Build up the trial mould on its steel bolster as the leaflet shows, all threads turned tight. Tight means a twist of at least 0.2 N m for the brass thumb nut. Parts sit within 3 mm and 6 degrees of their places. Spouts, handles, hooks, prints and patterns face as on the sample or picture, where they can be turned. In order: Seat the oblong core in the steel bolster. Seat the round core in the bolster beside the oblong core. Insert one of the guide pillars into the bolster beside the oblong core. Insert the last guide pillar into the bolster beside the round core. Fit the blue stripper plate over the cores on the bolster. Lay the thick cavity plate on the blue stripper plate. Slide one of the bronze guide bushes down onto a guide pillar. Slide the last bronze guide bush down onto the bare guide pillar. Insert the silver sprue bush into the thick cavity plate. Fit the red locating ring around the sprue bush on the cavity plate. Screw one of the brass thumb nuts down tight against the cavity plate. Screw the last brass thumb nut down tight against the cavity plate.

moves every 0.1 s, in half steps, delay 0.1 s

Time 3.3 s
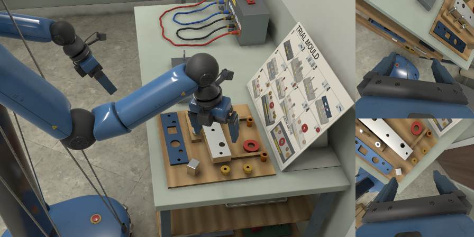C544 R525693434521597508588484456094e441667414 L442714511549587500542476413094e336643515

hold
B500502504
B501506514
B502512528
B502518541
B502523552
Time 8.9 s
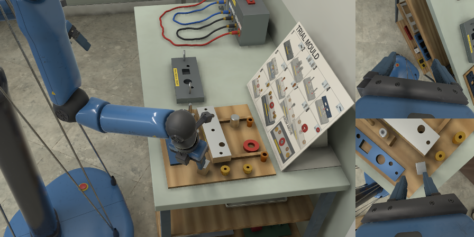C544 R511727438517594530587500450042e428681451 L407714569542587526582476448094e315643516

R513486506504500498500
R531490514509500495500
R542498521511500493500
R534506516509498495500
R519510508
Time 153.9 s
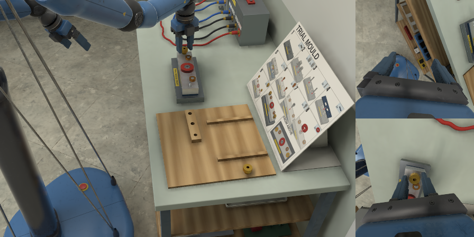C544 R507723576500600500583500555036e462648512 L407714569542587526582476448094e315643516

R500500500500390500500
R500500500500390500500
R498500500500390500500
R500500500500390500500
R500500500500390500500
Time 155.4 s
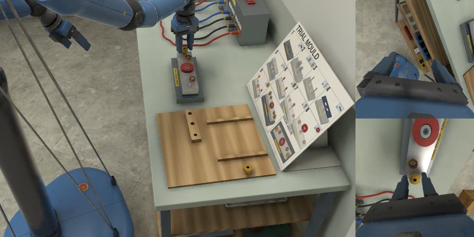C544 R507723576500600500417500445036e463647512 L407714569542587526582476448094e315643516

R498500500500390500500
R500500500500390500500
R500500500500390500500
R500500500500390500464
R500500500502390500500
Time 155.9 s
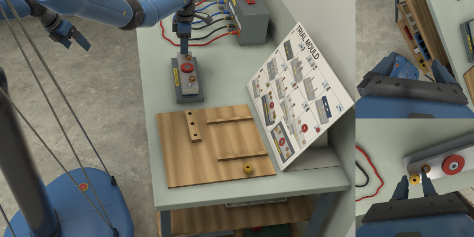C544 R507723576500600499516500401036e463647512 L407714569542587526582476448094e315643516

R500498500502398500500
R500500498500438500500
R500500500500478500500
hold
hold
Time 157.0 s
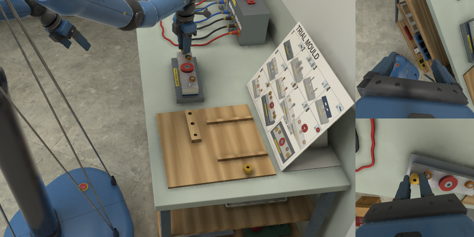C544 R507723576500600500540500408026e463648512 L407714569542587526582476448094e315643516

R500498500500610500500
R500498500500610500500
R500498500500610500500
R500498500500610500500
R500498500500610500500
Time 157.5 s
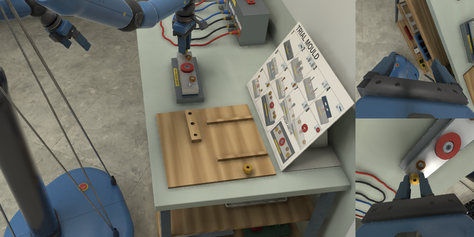C544 R507723576500600500441500419026e462648512 L407714569542587526582476448094e315643516

R500498500500610500500
R500498500500610500500
R500498500500612500500
R500498500500610500500
R500498500500610500500
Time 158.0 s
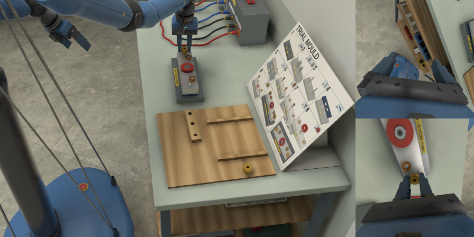C544 R507723576500600500402500521026e462648512 L407714569542587526582476448094e315643516

R500498500500610500500
R500498500500610500500
R500498500500610500500
R500498500500610500500
R500498500500610500500
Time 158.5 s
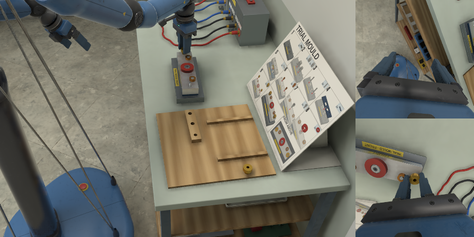C544 R507723576500600500459500591026e462648512 L407714569542587526582476448094e315643516

R500498500500612500500
R500498500500612500500
R500498500500610500500
R500498500500610500500
R500498500500610500500
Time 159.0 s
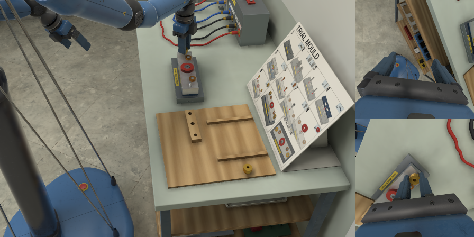C544 R507723576500600500559500581026e463647512 L407714569542587526582476448094e315643516

R500498500500610500500
R500498500500610500510
R500498500500610500500
R500498500500596500500
R500496500500518500500
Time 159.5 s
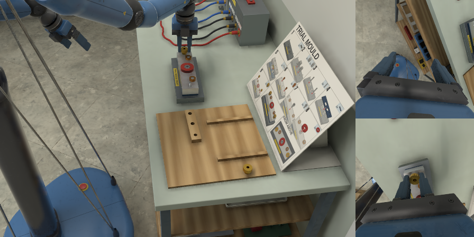C544 R507723576500600500599500489026e463647512 L407714569542587526582476448094e315643516

R500496500500434500500
R500500498500396500500
R500502498500390500500
R500500500500390500500
R498500500500390500500
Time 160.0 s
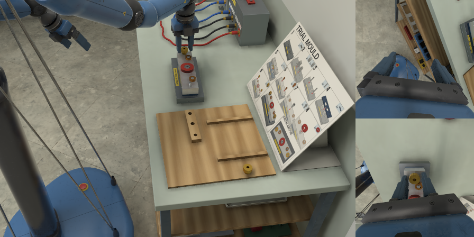C544 R507723576500600500593500536036e463647512 L407714569542587526582476448094e315643516

R498500500500390500500
R500500500500390500500
R500500500500390500500
R500500500500390500500
R500500500500390500500
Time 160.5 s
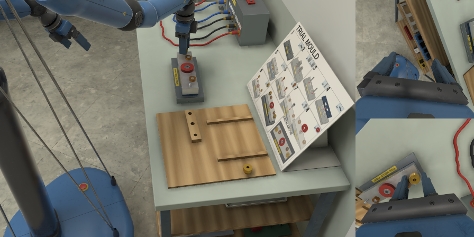C544 R507723576500600500515500599036e462648512 L407714569542587526582476448094e315643516

R500500500500390500500
R500500498500390500500
R500500498500390500500
R500498500500390500500
R500498500500390500500
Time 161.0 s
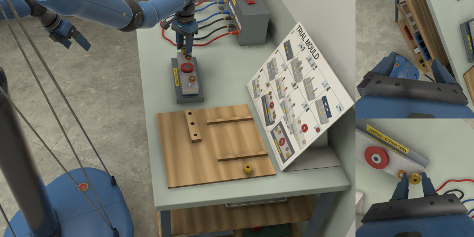C544 R507723576500600500422500563036e462648512 L407714569542587526582476448094e315643516

R500500500500390500500
R500500500500390500500
R500500500500390500500
R498500500500392500500
R498500500500390500500
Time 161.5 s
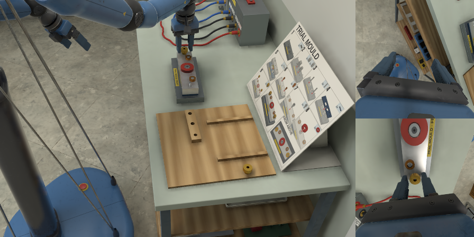C544 R507723576500600500407500464036e463648512 L407714569542587526582476448094e315643516

R500500500500390500500
R500500500500390498500
R500500500500390498500
R500500500500390500500
R500498500500390500464
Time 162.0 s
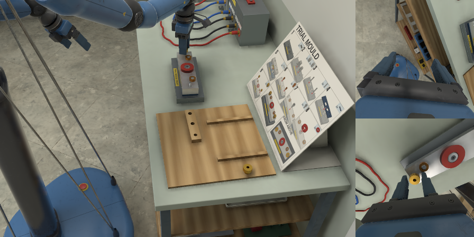C544 R507724576500600500484500401036e462648512 L407714569542587526582476448094e315643516

R500498500500390500500
R500500500500398500500
R500500500500436500500
R500500498500478500500
hold
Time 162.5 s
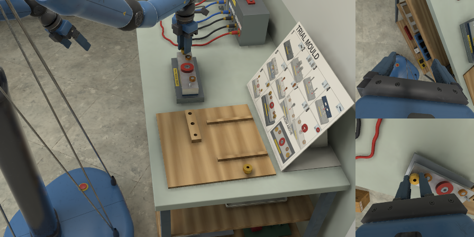C544 R507723576500600500568500426024e463648512 L407714569542587526582476448094e315643516

hold
hold
hold
R500500500500546500500
R500500500500594500500
R500500500500608500500
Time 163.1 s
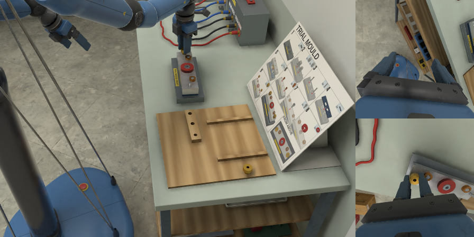C544 R507723576500600500549500413024e463648512 L407714569542587526582476448094e315643516

R500500500500610500500
R500500500500610500500
R500500500500610500500
R500500500500610500500
R500500500500610500500
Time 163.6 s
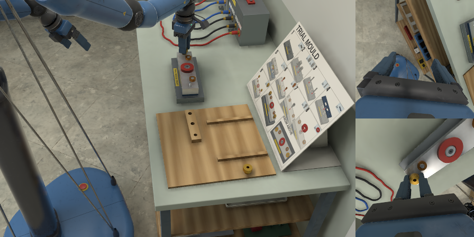C544 R507723576500600500449500414024e463648512 L407714569542587526582476448094e315643516

R500500500500610500500
R500498500500610500500
R500498500500610500500
R500498500500610500500
R500498500500610500500
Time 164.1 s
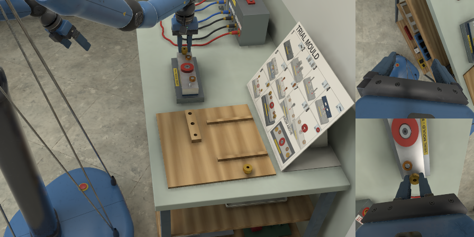C544 R507723576500600500400500501024e462648512 L407714569542587526582476448094e315643516

R500498500500610500500
R500498500500610500500
R500498500500610500500
R500498500500610500500
R500498500500610500500
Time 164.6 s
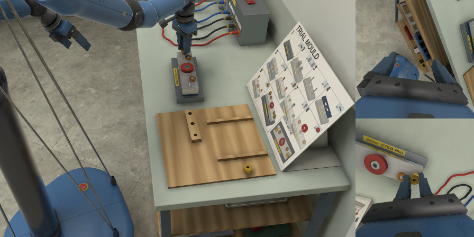C544 R506724576500600500450500587024e462648512 L407714569542587526582476448094e315643516

R500498500500610500500
R500498500500610500500
R500498500500610500500
R500498500500610500500
R500498500500610500500
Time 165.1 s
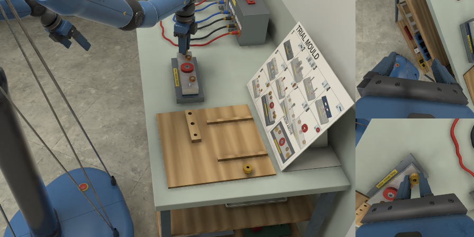C544 R506724576500600500559500581024e463647512 L407714569542587526582476448094e315643516

R500498498500610500500
R500498498500610500500
R500498498500610500512
R500498498500610500500
R500498498500596500500
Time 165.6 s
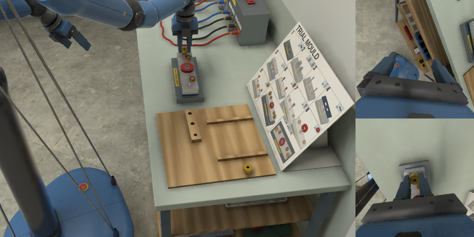C544 R507724576500600500600500500024e463648512 L407714569542587526582476449094e315643516

R500498498500518500500
R500498500500432500500
R500500500500394500500
R500500502500388500500
R498500500500386500500
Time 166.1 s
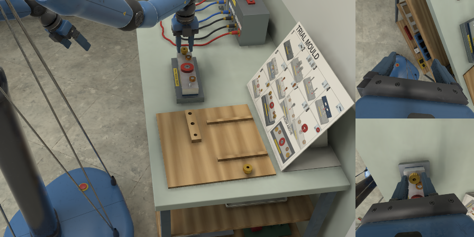C544 R507723576500600500596500527036e463648512 L407714569542587526582476448094e315643516

R498500500500386500500
R500500500500388500500
R500498500500388500500
R500500500500388500500
R500500500500386500500
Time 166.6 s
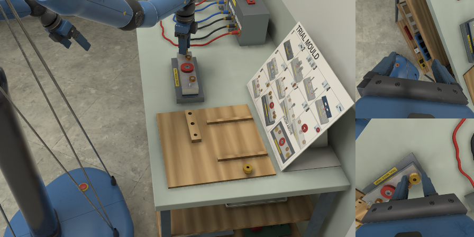C544 R507723576500600500522500598036e463647512 L407714569542587526582476448094e315643516

R500500500500386500500
R500500500500388500500
R500500498500388500500
R500498498500388500500
R498500500500388500500
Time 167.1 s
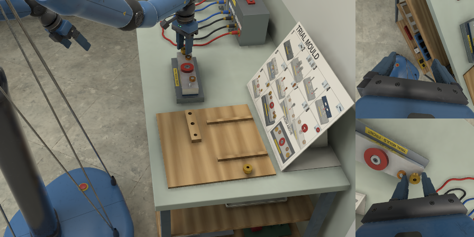C544 R507723576500600500425500566036e463648512 L407714569542587526582476448094e315643516

R500500500500388500500
R500500500500388500500
R500500500500386500500
R500500500500386500500
R500500500500388500500
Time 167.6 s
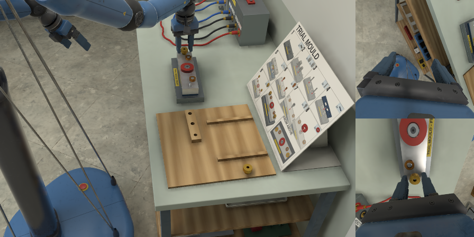C544 R507724576500600500406500465036e463648512 L407714569542587526582476448094e315643516

R500500500500388500500
R500498500500388500464
R500498500500388500500
R500500500500394500500
R500500500500434500500
